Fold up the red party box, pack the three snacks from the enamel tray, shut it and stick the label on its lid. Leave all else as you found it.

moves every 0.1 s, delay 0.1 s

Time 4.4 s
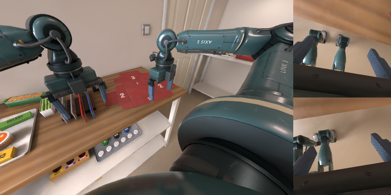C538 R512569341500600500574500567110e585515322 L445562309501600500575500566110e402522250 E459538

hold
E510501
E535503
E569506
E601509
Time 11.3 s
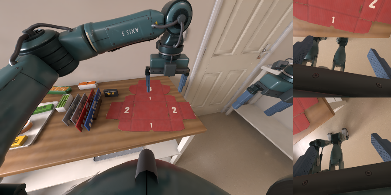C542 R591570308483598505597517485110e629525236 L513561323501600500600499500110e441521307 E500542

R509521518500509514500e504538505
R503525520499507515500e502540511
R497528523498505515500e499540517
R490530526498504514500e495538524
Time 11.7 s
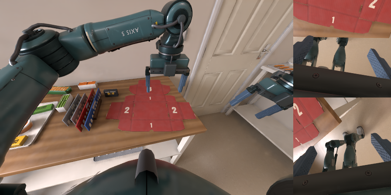C542 R595579315464593508589537473110e631541238 L513561323501600500600499500110e441521307 E500542

R482529530497502512500e491537532
R475530532496499511500e487533537
R468527534497496509500e484526541
R462525534497495506500e480520546
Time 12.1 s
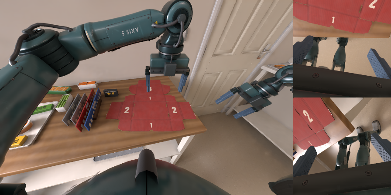C542 R588591327447585504580552469110e627557251 L513560323500600500600500500110e441521307 E500542

R458520534497493503500e477512548
R456515533497492500500e474504549
R457510533498491497500e471496550
R459505531499491494500e470490546
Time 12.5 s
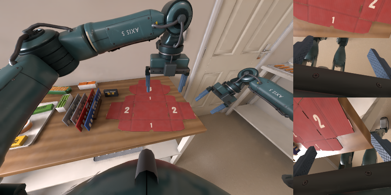C542 R571600341442581494580555474110e618562271 L513561323500600500600500500110e441521307 E500542

R463502530500491491500e468485543
R469500529502492488500e467480541
R477499529504492485500e467477536
R485496528505493483500e469474529
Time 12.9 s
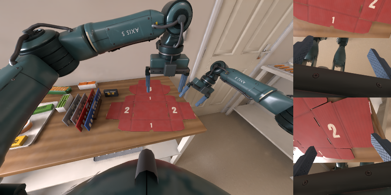C542 R555601354454588487588544485110e604557290 L513561323500600500600500500110e441521307 E500542

R491492527506494482500e470472525
R495488526506496483500e471473521
R497486523506496484500e474478515
R500485520506497486500e478479512 Le501499500
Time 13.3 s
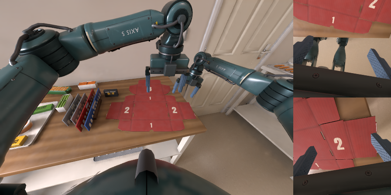C542 R550598365478597491597522496110e591545301 L513561323500600500600500500110e441521307 E500542

R502485517506498488500e483481508
R502487514505499490500e486485505
R501489510504499493500e489489505
R501493506502499496500
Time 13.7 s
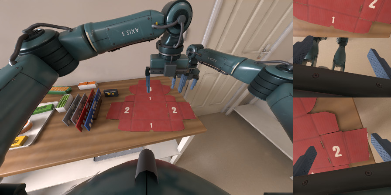C542 R551592373496600498600504500110e582538305 L513561323500600500600500500110e441521307 E500542

hold
R500500500500500499500
hold
hold
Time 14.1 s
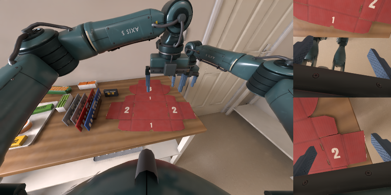C542 R551590374500600500600500501110e581536305 L513560323500600500600500500110e441520307 E500542

R500503500500500500460 L485510512500500500460
R500505500500500500460 L471519525500500500460
R500507501500500500460 L463524531500500500460
R500506501500500500460 L464523531500500500460
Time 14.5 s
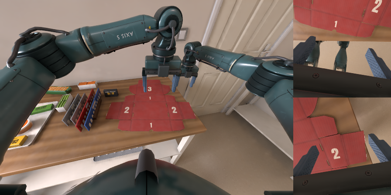C542 R551591374500600500600500501096e580536305 L507564328500600500600500500097e436523308 E500542

R501506500500500500460 L465523530500500500460
R500506500500500500460 L465523530500499500460
R500506500500500500460 L464524530500499500460
R500506500500500500460 L465524530500500500460
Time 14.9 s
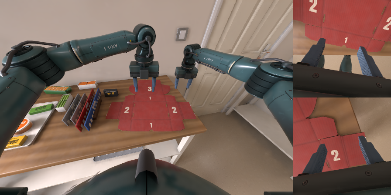C542 R551594374500600500600500501060e580538305 L492574340501600500600499501061e425529308 E500542

R500506500500500500460 L465523530500500501460
R500506500500500500460 L465523530501500501460
R500506500500500500467 L465523530501500500466
R500506499 L465523530
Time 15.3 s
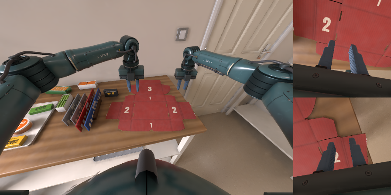C542 R551596374500600500600500501024e580539305 L477584353500600500600500501025e418535307 E500542

R500506500 L465523530
R500507500 L465524530
R500509500 L468525527
R500513500 L473527523
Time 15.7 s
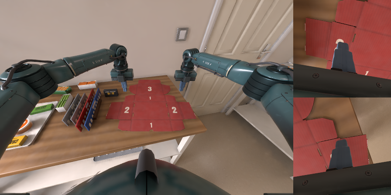C542 R551599374500600500600500501000e580540305 L462594365500600500600500501000e416540306 E500542

R500520500 L481530517
R500528500 L488534511
R500534500 L495537505
R500535500 L498536502
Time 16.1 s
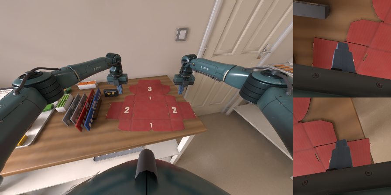C542 R551607374500600500600500501000e580544305 L453606373500600500600500501000e418546307 E500542

R500523500 L500522500
L501508500500500500500
hold
hold
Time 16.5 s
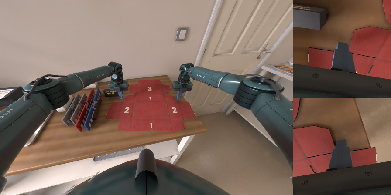C542 R551617374500600500600500501000e579549306 L452616373500600500600500501000e419551306 E500542

R500500500
R500501499 L501501500
R501502498 L502502500
R501504499 L502504500
R501505500 L500505500
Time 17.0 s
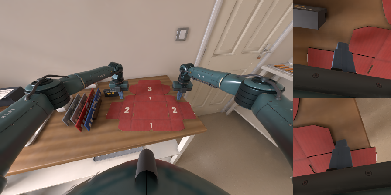C542 R551617374500600500600500501000e579549305 L453617373500600500600500501000e420551307 E500542

R500506500 L500506500
R500506500 L500506500
R500506500 L500506500
R500506500 L500506500
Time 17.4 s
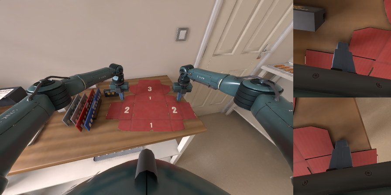C542 R551619374500600500600500501000e579550305 L453619373500600500600500501000e420552307 E500542

R500500500 L500498500
hold
hold
hold
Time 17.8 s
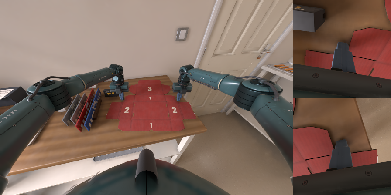C542 R551619374500600500600500501000e579550305 L453619373500600500600500501000e420552306 E500542

hold
hold
R500501500 L500502500
R500502500 L500503500
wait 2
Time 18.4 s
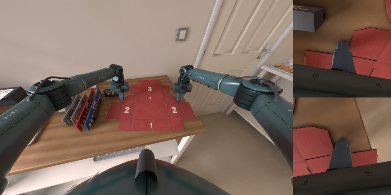C542 R551619374500600500600500501000e579550305 L453620373500600500600500501000e420552307 E500542

hold
L500501500
L500502500
L500503500
L500503500
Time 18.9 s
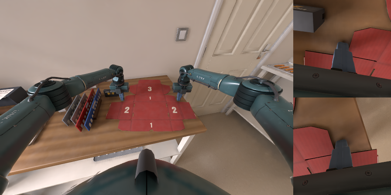C542 R551619374500600500600500501000e579550305 L453620373500600500600500501000e420553307 E500542

L500503500
L500504500
R500500500 L500500500
hold
hold
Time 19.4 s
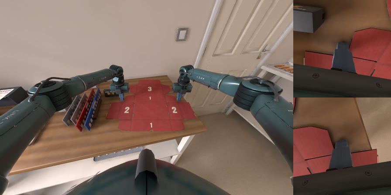C542 R551619374500600500600500501000e579550305 L453620373500600500600500501000e420553306 E500542

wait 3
R500501500
R500502500
R500503500
R500504500
R500500500
hold
hold
